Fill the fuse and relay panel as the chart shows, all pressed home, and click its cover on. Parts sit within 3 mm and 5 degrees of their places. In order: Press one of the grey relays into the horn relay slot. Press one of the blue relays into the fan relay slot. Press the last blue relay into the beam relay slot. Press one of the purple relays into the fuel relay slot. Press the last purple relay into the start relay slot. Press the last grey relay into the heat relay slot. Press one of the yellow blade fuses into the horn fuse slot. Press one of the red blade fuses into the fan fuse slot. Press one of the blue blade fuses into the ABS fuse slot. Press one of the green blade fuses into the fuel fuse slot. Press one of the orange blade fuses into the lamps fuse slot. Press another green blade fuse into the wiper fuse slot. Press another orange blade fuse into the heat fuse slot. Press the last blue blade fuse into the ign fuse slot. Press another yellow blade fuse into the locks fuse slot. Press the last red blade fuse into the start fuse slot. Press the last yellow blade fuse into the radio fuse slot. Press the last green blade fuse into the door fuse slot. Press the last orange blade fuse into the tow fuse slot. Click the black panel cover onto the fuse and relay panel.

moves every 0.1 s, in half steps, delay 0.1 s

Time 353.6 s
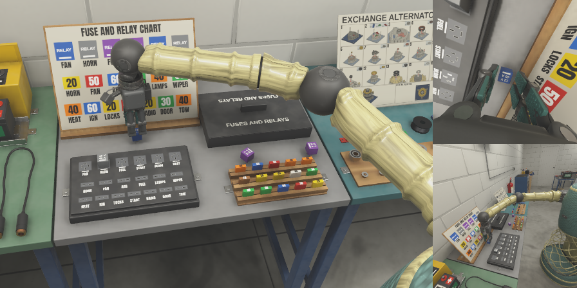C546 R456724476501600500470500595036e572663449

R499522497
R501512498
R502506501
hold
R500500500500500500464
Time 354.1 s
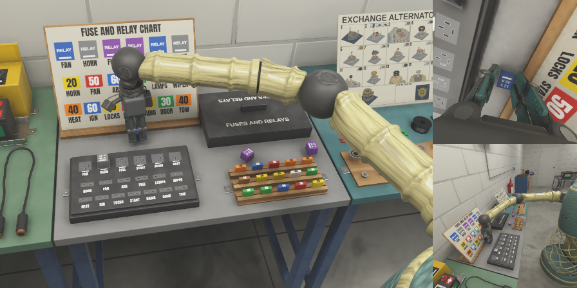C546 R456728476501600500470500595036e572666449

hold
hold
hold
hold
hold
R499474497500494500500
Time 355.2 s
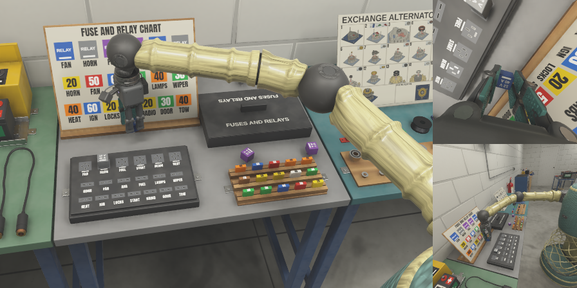C546 R453716473500600500448500585027e570660447

R453472446500438500500e453496471
R450482443500438500500
R448494440500438500500
R448498440500440500500
R448504440500440500500
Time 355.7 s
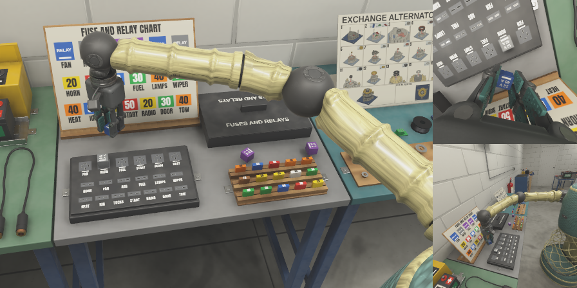C546 R441709459501600500410501543027e559657439

R450510443500440500500
R453520444499438502500
R458528450499444502500
R471532467500462500500
R484532484500480500500
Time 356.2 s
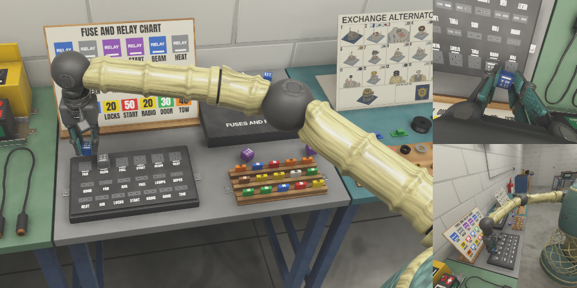C546 R428713444500600500401500489027e547660429

R496522494
hold
hold
hold
R500502500
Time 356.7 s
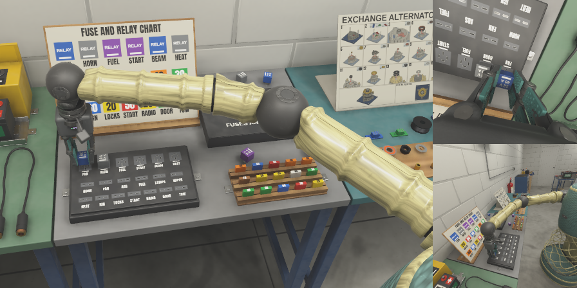C546 R426718441500600500402500480027e546662427

R500508500500498500500
R500512500
R500512500
R500512500
R501512498
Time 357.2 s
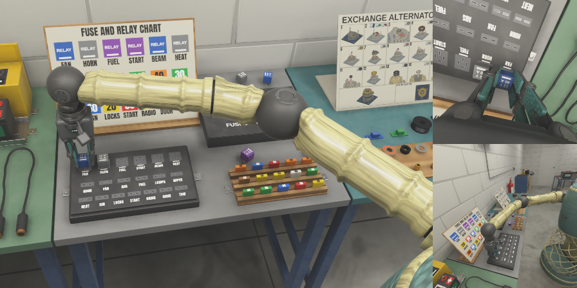C546 R426720442500600500402500480027e545664427

R501508498500500500500
R501506498
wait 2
R501518498
R500528500
R500534500
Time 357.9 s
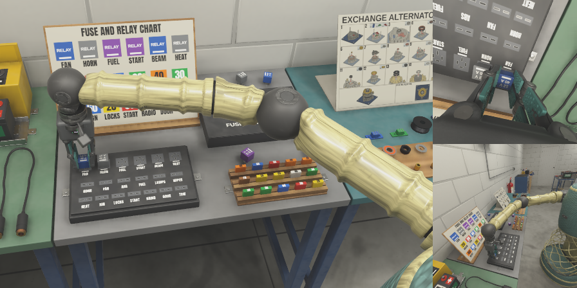C546 R426721442500600500402500480027e546664428

R500538500
R500540500
hold
R500520500
R500508500
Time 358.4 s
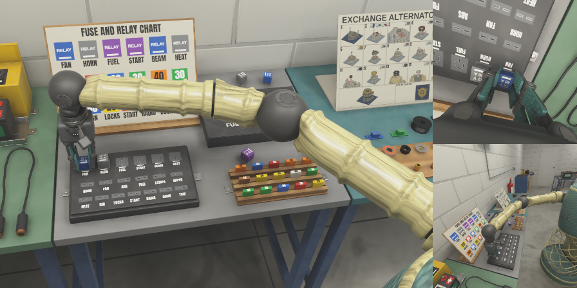C546 R426723442500600500402500480027e545665428

R500502500
R500496500
hold
hold
R500496500500500500510
R500496500500500500509
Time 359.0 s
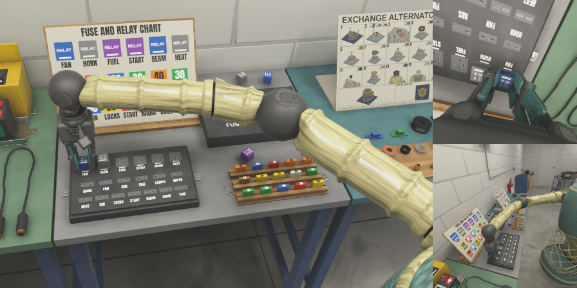C546 R426723442500600500402500480027e546665428

hold
hold
R501488498
R503466499
R518452510500506500500
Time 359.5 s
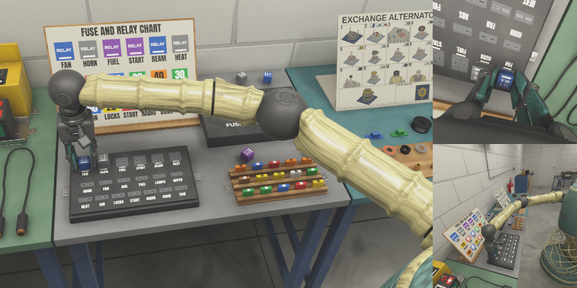C546 R426721442500600500402500480036e546664428

R544458527500516500500
R573472546498526499505
R596482560498534499500
R607490564500540500500e605498578
R610496562501542498500
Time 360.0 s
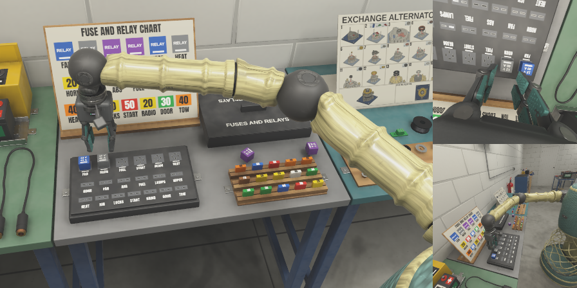C546 R440712451500600500400500497041e560658440

R611500565499542497500
R614500568498542499500
R614500570498542499500
R612500569498542499500
R607502570499542497500e600506534
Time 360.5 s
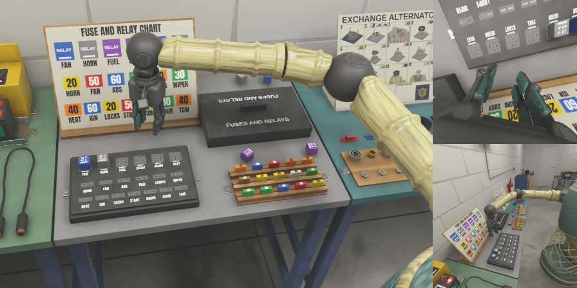C546 R470711469500600501406500535041e590658457

R606500574499542497500
R605500578498542499500
R602500579500542500500
R601500581501542498500
R596498583501542498500e573504510
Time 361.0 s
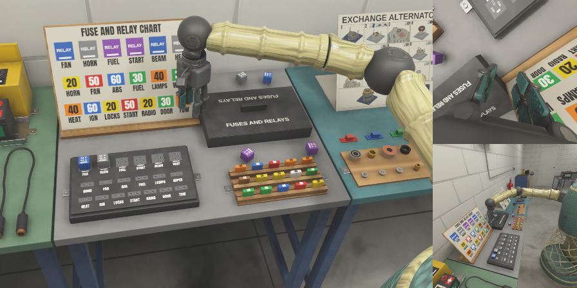C546 R498712489500600500427500569041e616658465

R595498587500542500500e571506507
R591500588500540500500e559504505
R591498592500542500500e554502503
R588500591501542498500e546502501
R586500595501542498500e538504500
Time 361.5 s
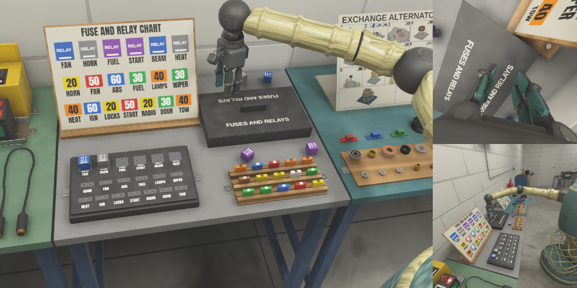C546 R523711513500600499459501591041e634659467

R584500594500540500500
R587502593502540501500
R587506593503540499500
R579514586503538499500
R565524570501534498500
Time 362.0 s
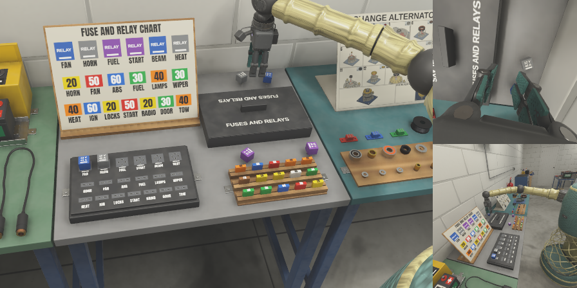C546 R547712539500600499497501600041e642659467

R548532552501526498500
R526536530503514499500
R511530512503506499500
R503514503
hold
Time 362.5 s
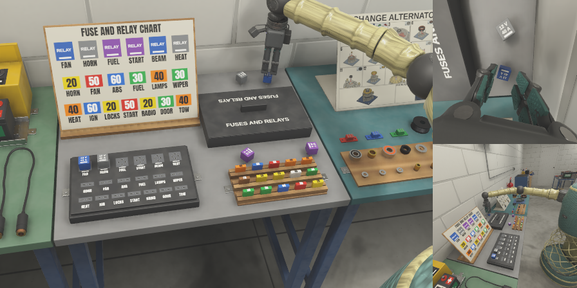C546 R558720552501600499517501599041e643663467

R499498497
hold
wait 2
R497498497
hold
R498498499
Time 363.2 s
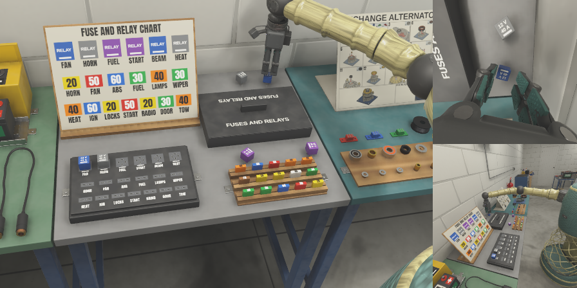C546 R558721552501600500517500599041e643663467

hold
hold
hold
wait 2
R497514495500500500495
R496530492
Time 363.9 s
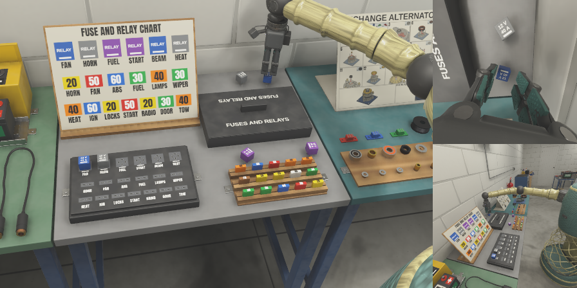C546 R558721552501600500517500599041e642663467

R497538495
R499536497
R497524497
R499512497
R499502497
